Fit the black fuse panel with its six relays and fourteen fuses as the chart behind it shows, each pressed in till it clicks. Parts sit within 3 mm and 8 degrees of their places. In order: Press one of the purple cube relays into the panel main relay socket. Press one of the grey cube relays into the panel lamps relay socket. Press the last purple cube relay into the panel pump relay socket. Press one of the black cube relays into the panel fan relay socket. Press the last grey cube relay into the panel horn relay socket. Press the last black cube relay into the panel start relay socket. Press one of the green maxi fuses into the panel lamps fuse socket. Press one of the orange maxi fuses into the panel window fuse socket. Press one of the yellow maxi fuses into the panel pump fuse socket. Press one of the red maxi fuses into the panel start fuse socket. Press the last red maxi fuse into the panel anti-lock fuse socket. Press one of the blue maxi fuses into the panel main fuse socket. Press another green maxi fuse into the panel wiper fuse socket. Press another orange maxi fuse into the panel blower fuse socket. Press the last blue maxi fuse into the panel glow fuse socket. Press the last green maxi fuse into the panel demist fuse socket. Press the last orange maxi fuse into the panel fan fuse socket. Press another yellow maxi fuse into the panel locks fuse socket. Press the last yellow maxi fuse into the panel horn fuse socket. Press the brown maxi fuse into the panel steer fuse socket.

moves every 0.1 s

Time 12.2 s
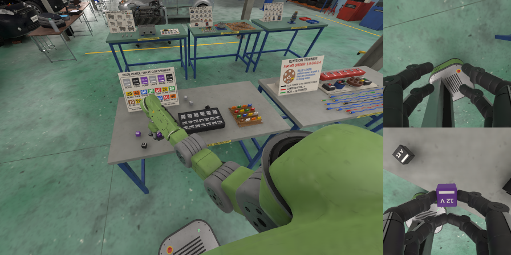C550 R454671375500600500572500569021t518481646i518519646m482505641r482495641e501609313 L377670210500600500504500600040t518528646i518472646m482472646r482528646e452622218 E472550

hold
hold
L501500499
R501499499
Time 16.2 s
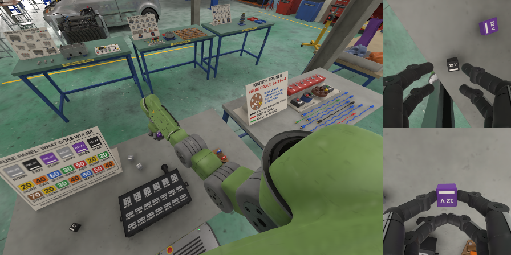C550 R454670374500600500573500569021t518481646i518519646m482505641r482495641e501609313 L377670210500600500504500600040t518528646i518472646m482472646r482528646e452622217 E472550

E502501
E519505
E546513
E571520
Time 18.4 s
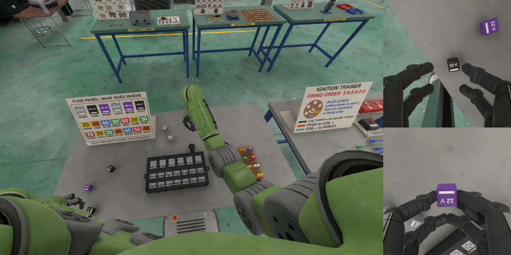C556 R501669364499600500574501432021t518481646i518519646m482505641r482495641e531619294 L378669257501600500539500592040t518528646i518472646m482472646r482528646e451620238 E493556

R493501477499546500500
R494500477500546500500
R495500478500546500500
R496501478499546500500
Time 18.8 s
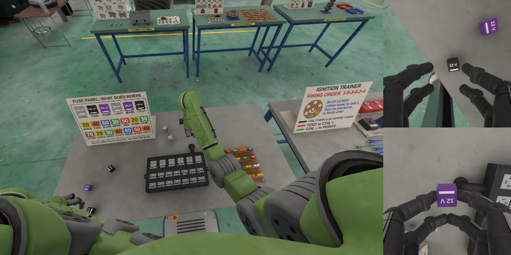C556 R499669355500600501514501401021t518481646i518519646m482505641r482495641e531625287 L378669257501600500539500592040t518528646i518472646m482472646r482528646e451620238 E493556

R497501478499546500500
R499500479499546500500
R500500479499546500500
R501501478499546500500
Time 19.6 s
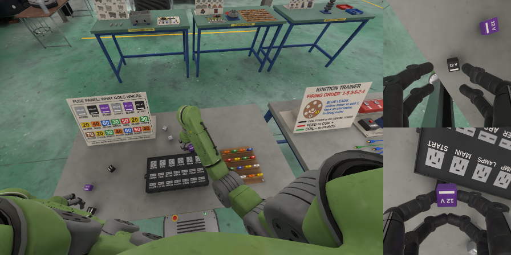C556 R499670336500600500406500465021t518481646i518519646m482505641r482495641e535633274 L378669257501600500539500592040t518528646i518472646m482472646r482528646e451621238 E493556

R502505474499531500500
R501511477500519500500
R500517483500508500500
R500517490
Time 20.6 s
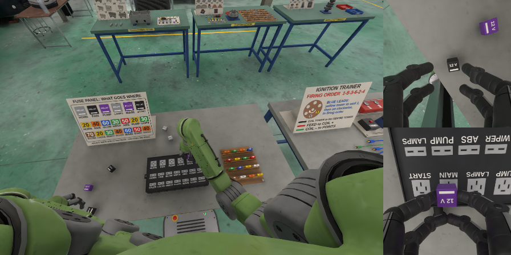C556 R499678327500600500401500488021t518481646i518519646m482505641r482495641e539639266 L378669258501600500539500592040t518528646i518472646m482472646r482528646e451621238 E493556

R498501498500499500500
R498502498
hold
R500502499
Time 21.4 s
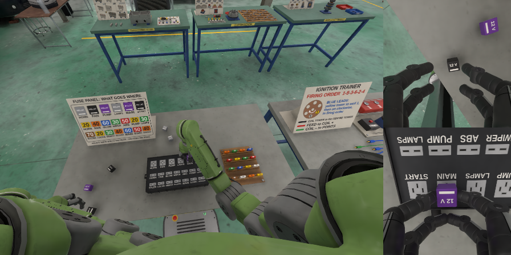C556 R498680327500600500401500487021t518481645i518519646m482505641r482495641e539640266 L378669258501600500539500592040t518528646i518472646m482472646r482528646e451621238 E493556

R501507499
R501508499
R501509498
R501510498
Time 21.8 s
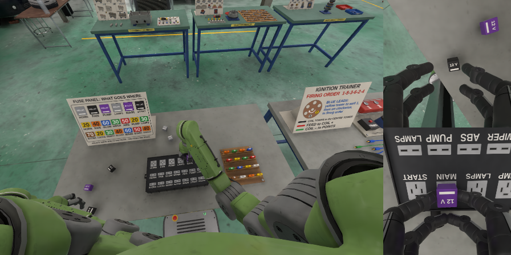C556 R497681327500600500401500487021t518482645i518519646m482505641r482495641e539641266 L378669258500600500539499592040t518528646i518472646m482472646r482528646e451621239 E493556

R501512498
R501511499
hold
hold
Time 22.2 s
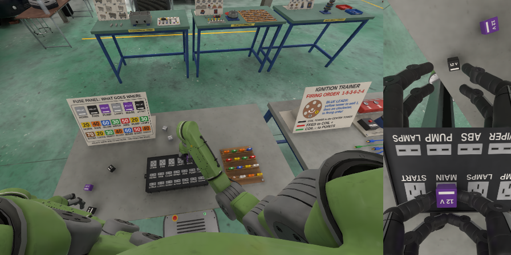C556 R497683328500600500401500487021t519481645i518518645m482505641r482495641e539641267 L378669258500600500539499592040t518528646i518472646m482472646r482528646e450621239 E493556

hold
R501507499t500519492i500472488m500485492r500515492
R501504499t500507498i500490497m500494498r500506498
R501502499t500499500i500500501m500501500r500499500
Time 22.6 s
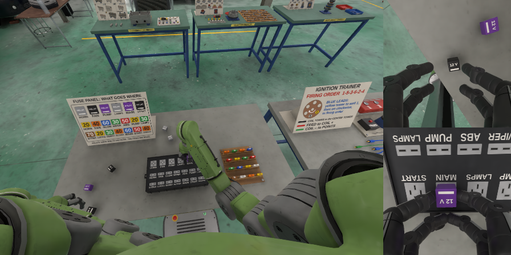C556 R497682327500600500401500487022t519480645i518518645m482506641r482494641e539641266 L378669258500600500539499592040t518528646i518472646m482472646r482528646e451621239 E493556

R501499499i500501500
R501491499t500499500i500502500m500501500r500499500
R499482501501502501500t500499500i500502500m500502500r500498500
R491479512500509500500t500495500i500505500m500508501r500492501
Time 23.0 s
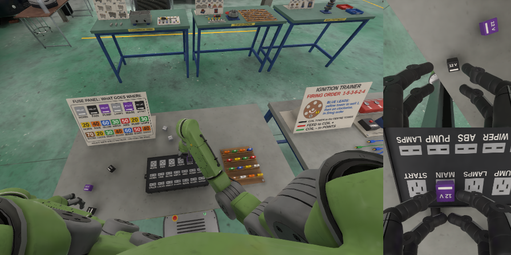C556 R497678328500600500401500489028t519478646i518521646m482508641r482492641e539640266 L378669257501600500539500592040t518528646i518472646m482472646r482528646e451621238 E493556

R483483524500519500500t500493500i500506500m500515503r500485503
R478491533500531500500t500495501i500505501m500516504r500485504
R476499535500540500500t500499501m500512504r500488504
R476502535500544500500m500507502r500493502
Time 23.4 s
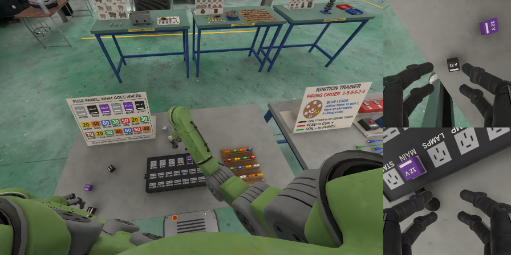C556 R487675341501600499407501537039t519472647i518527647m482525646r482475646e530636279 L378669257500600500539500592040t518528646i518472646m482472646r482528646e451621238 E493556

R476503533501545501500i500501500m500504501r500496501
R477505531501545501500
R477508529501544501500t500499500
R479511525502536501500r500499500
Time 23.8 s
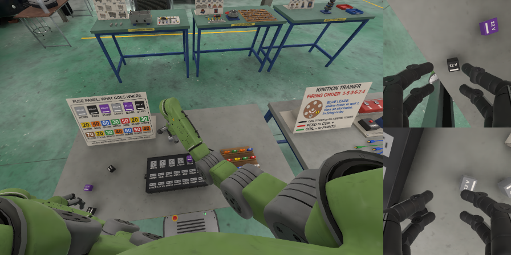C556 R477678355501600499447501585040t519472647i518528647m482527646r482473646e521629291 L378669257500600500539500592040t518528646i518472646m482472646r482528646e451621238 E493556

R483514520502526501500
R489512513501514501500
R494508507501505501500
R498504503
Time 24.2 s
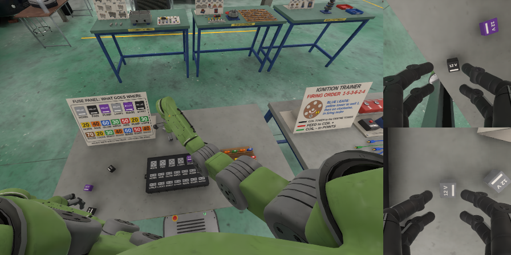C556 R472683360501600499464501593040t519472647i518528647m482527646r482472646e517624297 L378669257501600500539500592040t518528646i518472646m482472646r482528646e451621238 E493556

hold
hold
hold
hold
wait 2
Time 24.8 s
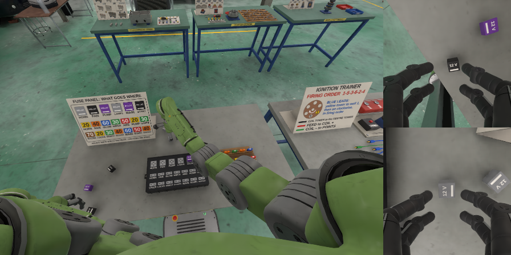C556 R472683360500600500463500593040t519472647i518528647m482527646r482472646e517624297 L378669257501600500539500592040t518528646i518472646m482472646r482528646e451620238 E493556

R502500500
hold
hold
hold
R501505499
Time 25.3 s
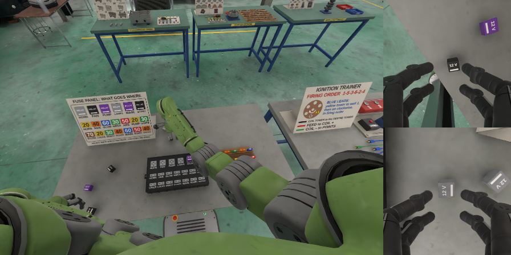C556 R472683360500600500463500593040t519472647i518528647m482527646r482472646e517624297 L378669257501600500539500592040t518528646i518472646m482472646r482528646e451620238 E493556

R501511499t500503500i500497500m500498500r500502500
R501513499t500509500i500492500m500492500r500508500
R501512499t500512500i500488500m500488500r500511500
R502510499t500511500i500488500m500488500r500512500
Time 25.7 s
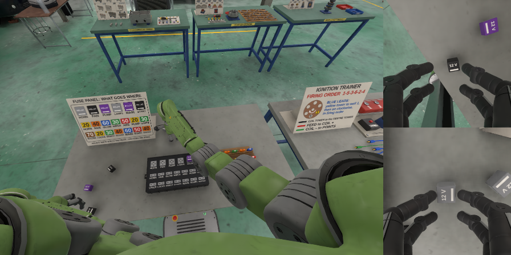C556 R472688360500600500463500593026t519480647i518521647m482521647r482479646e517624297 L378669257501600500539500592040t518528646i518472646m482472646r482528646e451620238 E493556

R501506499t500501500i500500499m500495500r500505500
R502505499i500501499m500496500r500505500
Rt500512495i500483494m500488495r500511495
R501501499t500522491i500469488m500475488r500524488
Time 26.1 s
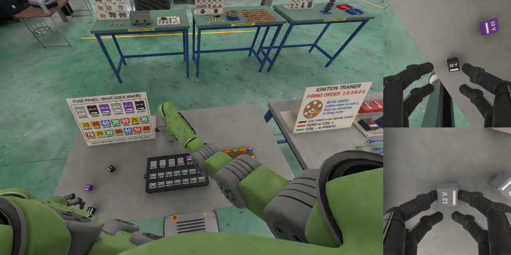C556 R473691361500600500463500593024t519481647i518521646m482512646r482488645e517624297 L378669257501600500539500592040t518528646i518472646m482472646r482528646e451621238 E493556

Rt500528486i500460479m500469481r500531481
Rm500476485r500524485
Rr500523486
R501498499m500477486
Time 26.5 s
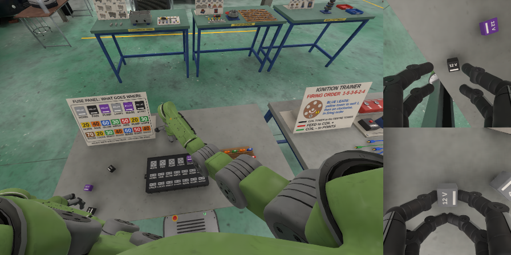C556 R472691360500600500463500593021t519482646i518520646m482505642r482495642e517624297 L378669257501600500539500592040t518528646i518472646m482472646r482528646e451621238 E493556

R501492499i500462480
R501485499
R502479499
R502476498500499500500
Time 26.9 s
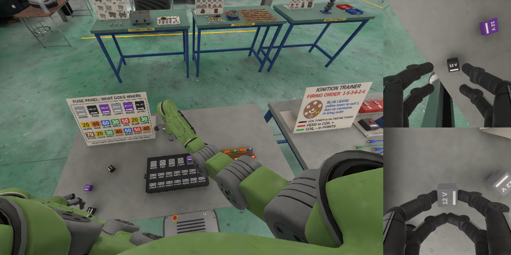C556 R473686360500600500463500593021t519482646i518520646m482505642r482495642e517624296 L378669257501600500539500592040t518528646i518472646m482472646r482528646e451621238 E493556

R502475497500490500500
R502477495500479500500
R502479494500467500500
R502481491500457500500
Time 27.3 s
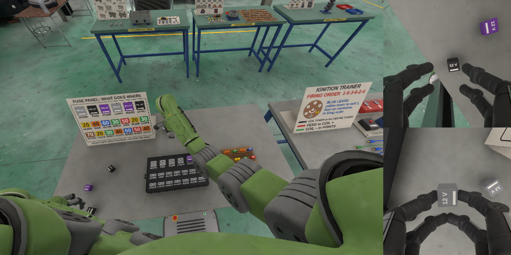C556 R473676359499600501438499579021t519482646i518520646m482505642r482495642e517625296 L378669257501600500539500592040t518528646i518472646m482472646r482528646e451620238 E493556

R503484487500452499500
R504488484500451499500
R503492481499450499500
R503495479499450499500
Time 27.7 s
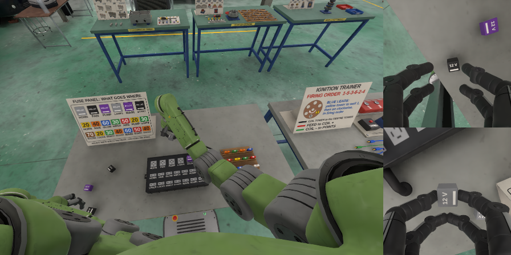C556 R474671353500600501402499519021t519482646i518520646m482505642r482495642e519627292 L378669257501600500539500592040t518528646i518472646m482472646r482528646e451620238 E493556

R504497477500451500500
R504499476500451500500
R504500474500450499500
R505499473500450499500
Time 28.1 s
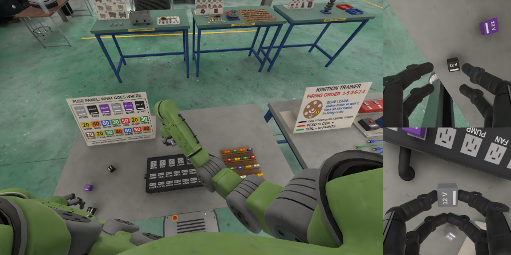C556 R475670343499600501414500449021t519482646i518520646m482505642r482495642e522630284 L378669257501600500539500592040t518528646i518472646m482472646r482528646e451621238 E493556

R506500472499451499500
R507500471499451499500
R508500471500451500500
R509501471500453500500
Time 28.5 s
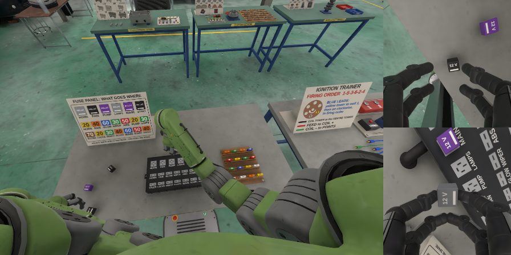C556 R478670331499600501469501405021t519483646i518520646m482505642r482495642e527632276 L378669257501600500539500592040t518528646i518472646m482472646r482528646e451621238 E493556

R510505472499461499500
R510508475499471499500
R507514483500484500500
R505518491
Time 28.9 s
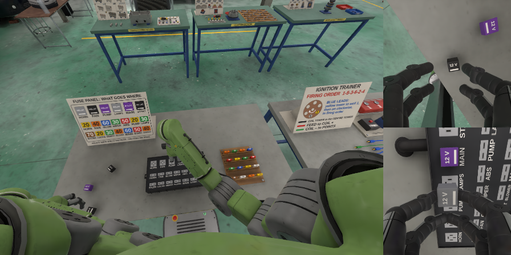C556 R481673321500600501513501401021t519483646i518520646m482505642r482495642e532634268 L378669258501600500539500592040t518528646i518472646m482472646r482528646e451621238 E493556

R503515496499500500500
R501508498
R501503499
hold
